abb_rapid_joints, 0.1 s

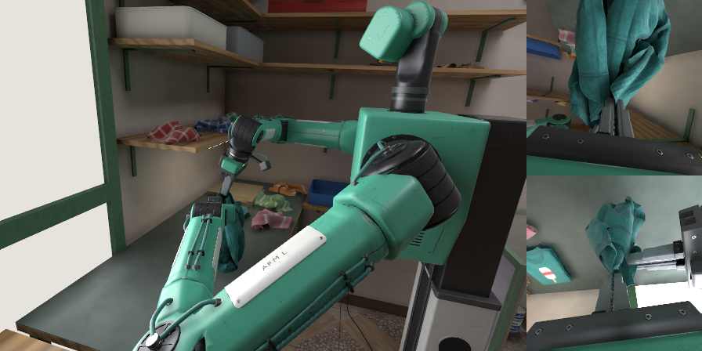R joints 87 28 -83 120 70 -101 88, 516 -70 1082, 35 -9 -93, 0 100 -9, 3. L joints 52 41 -72 118 63 -24 -1, 523 -34 1030, 29 -90 -31, 95 31 -1, 3. Torso joints 697. Base. Camera 178 726 1387, 25 -93 -28, -96 -28 5
T_ROB_R: MoveAbsJ [86.8,28.1,-83.2,120.2,69.6,-101.4,88.1], vmax, fine, tool0;
T_ROB_R: g_MoveTo 2.5;
T_ROB_L: MoveAbsJ [52.4,40.9,-72.1,118.1,63.2,-23.6,-0.9], vmax, fine, tool0;
T_ROB_L: g_MoveTo 2.9;
Set_torso [697.3];
Set_base [0.0,0.0,0.0];

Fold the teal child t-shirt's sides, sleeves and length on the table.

T_ROB_R: MoveAbsJ [86.9,28.1,-83.2,120.2,69.6,-101.4,88.2], vmax, fine, tool0;
T_ROB_R: g_MoveTo 0.2;
T_ROB_L: g_MoveTo 5.6;
Set_base [-0.2,0.0,0.0];
